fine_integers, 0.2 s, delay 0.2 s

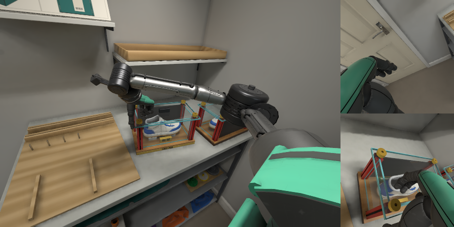R 535 -292 175, 1 0 -100, 48 -88 0, 70, tips 15 5 124, 24 89 125, 6 89 125, -10 40 66, -22 39 59. L 443 427 422, 0 1 -100, -100 0 0, 96, tips 15 12 123, 21 -106 124, 4 -106 125, -13 -107 122, -28 -104 102. Base. Head -42 26. Camera 127 -61 494, 61 -60 -52, -66 -75 9
53500,-29228,17535,-30426,-7769,-90,6955,1486,451,12408,2416,8882,12494,597,8930,12542,-985,3993,6585,-2155,3931,5914,44345,42713,42153,-22209,22173,68,9600,1505,1203,12307,2108,-10567,12423,400,-10621,12530,-1251,-10690,12154,-2811,-10438,10222,0,0,0,-7279,4513

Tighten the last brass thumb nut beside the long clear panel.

53535,-29234,21419,-30425,-7770,-91,6954,1540,383,12377,2422,8903,12494,591,8926,12522,-991,4019,6526,-2135,3940,5909,44323,42712,42163,-22209,22173,68,9600,1505,1203,12307,2108,-10567,12423,400,-10621,12530,-1251,-10690,12154,-2811,-10438,10222,-9,10,1,-7276,4513
